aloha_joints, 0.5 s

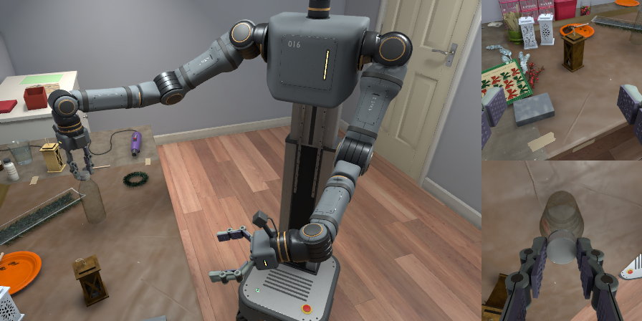R joints 35 47 54 37 -98 78, 496 -594 228, 0 0 -100, -97 25 0, 30. L joints 27 -7 60 69 -67 -86, 631 -47 229, 33 -91 -27, -94 -34 1, 106. Torso joints 812. Camera 1093 231 807, -78 -36 -52, -42 91 0
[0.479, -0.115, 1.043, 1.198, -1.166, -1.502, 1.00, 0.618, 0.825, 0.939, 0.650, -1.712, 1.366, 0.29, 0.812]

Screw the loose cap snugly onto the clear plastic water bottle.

[0.478, -0.115, 1.044, 1.198, -1.166, -1.502, 1.00, 0.619, 0.810, 0.847, 0.628, -1.632, 1.317, 0.00, 0.812]
